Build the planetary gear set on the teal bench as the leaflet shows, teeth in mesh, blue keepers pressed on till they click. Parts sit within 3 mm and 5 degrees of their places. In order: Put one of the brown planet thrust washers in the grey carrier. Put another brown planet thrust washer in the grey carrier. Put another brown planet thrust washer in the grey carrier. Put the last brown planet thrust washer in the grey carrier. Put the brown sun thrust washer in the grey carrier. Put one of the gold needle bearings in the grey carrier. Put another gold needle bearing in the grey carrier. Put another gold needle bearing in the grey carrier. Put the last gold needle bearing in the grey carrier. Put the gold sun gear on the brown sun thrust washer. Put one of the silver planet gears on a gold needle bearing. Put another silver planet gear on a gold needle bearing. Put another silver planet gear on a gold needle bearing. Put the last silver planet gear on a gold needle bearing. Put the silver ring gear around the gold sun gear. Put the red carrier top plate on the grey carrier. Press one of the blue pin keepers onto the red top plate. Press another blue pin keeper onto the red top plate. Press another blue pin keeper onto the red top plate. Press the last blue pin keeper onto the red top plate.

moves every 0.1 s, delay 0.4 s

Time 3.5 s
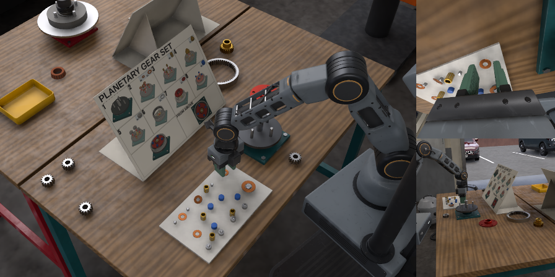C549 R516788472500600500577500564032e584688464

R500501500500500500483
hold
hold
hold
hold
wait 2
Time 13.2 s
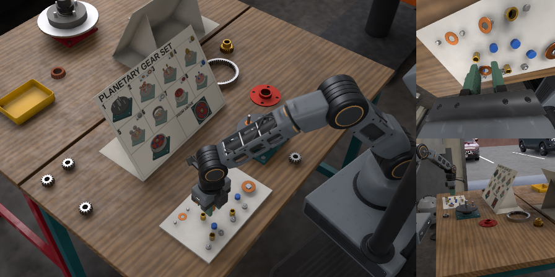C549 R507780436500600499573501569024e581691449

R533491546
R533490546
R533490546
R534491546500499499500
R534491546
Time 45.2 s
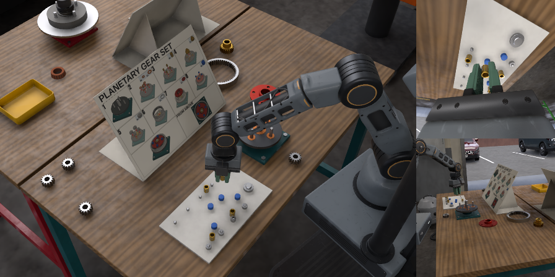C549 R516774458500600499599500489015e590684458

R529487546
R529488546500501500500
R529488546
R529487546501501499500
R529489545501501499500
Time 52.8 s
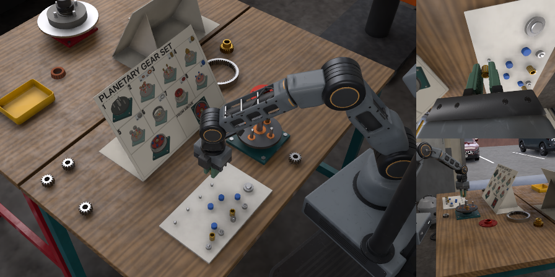C549 R508778466500600499580500440015e582689461

R527488545
R527488544500501500500
R527488544
R525490541
R519496531
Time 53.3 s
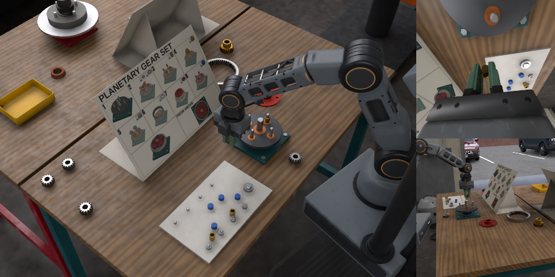C549 R521772487500600500579500439015e594683469

R511502518
R504504508
R501502502500501499500
hold
R500499500
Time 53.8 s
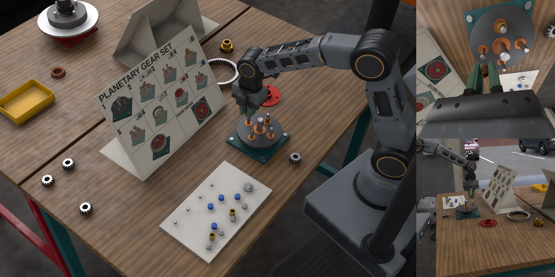C549 R535767511499600499578500438015e601680475

hold
hold
hold
R500506500
R500511501
R500515501
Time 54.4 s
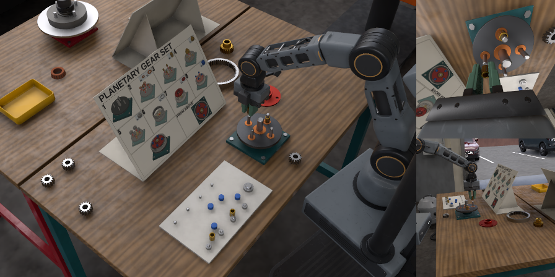C549 R536767513500600499578499437015e601681475

R500517500
R500521500
R500521500500500500510
R500513500500500500506
R500504500
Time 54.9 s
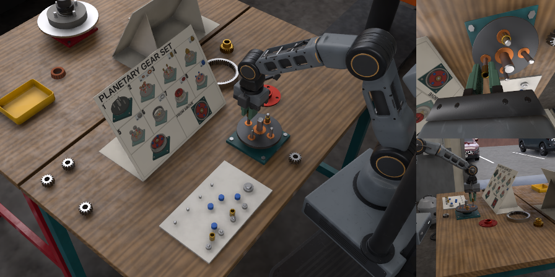C549 R536772514500600499578499437015e599682476

hold
hold
hold
R500487500
R500474499
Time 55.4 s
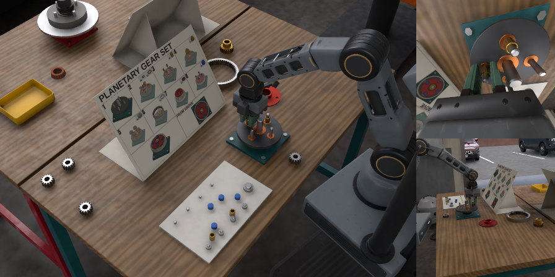C549 R536779514501600499578499437021e596684478

R497469492500500501503
R494473481500500500500
R489487466
R485501454
R483509449
R483509448
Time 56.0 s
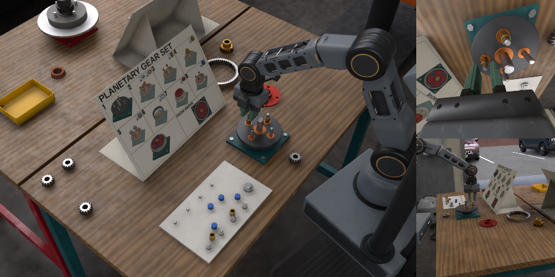C549 R536770512500600499578500437021e600681476

R484509448
R484510448
R484510448
R483510448
R483509448500500501500
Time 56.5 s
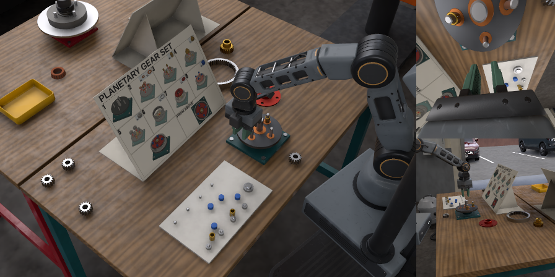C549 R528769489500600500578500437024e599680468

R483509448
R483509448
R483510448
R483510448
R483510449
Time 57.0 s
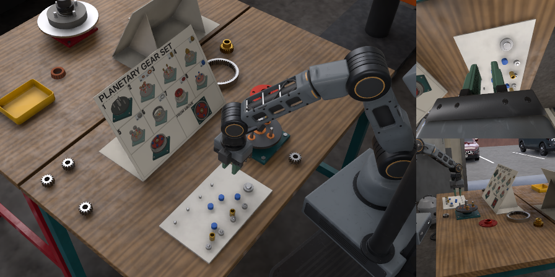C549 R520774461500600500578500437024e593683459

R483510449
R484510452
R488510463
R493511478
R497507491
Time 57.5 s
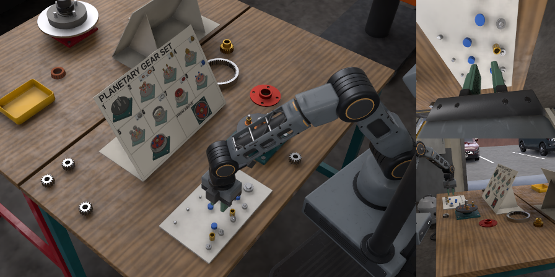C549 R512779433500600500578500437024e584689448

R499503498
hold
hold
hold
R499505500
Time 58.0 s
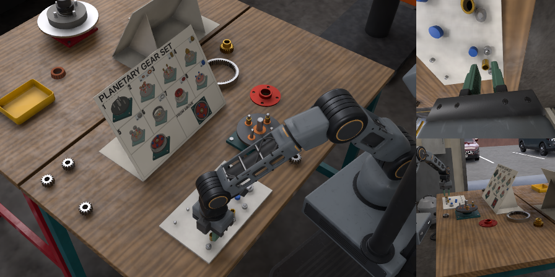C549 R507784416500600500578500437024e578696440

R499510500
R499511500
R500509500
R500506500
hold
hold
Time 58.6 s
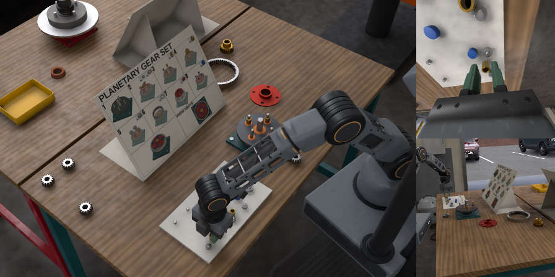C549 R506787416500600500578500437024e577697440

R500500501500500500484
hold
R500500500
hold
hold
hold
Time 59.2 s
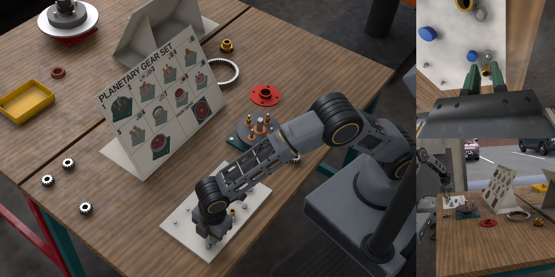C549 R506789416500600500578500437024e576699439

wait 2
R501487501
R502475504
R510473517
R517479531
R523484541
